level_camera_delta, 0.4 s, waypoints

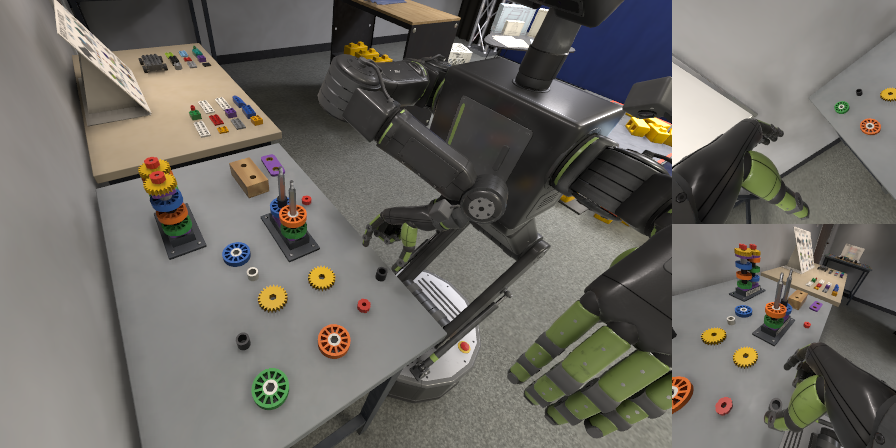R 128 493 408, -30 92 -27, -66 0 75, 45, tips 15 6 124, 15 88 125, 7 43 74, -10 40 66, -21 39 59. L 222 256 120, 0 100 0, 85 0 53, 96, tips 15 12 123, 21 -106 124, 4 -106 125, -13 -107 122, -28 -104 102. Base. Camera 565, 5 71 70, 100 -7 0

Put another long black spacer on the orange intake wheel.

R512515495500499500501t500500500i501500500m500500500r500500499l501499499 L500500500500500500500 B500500500
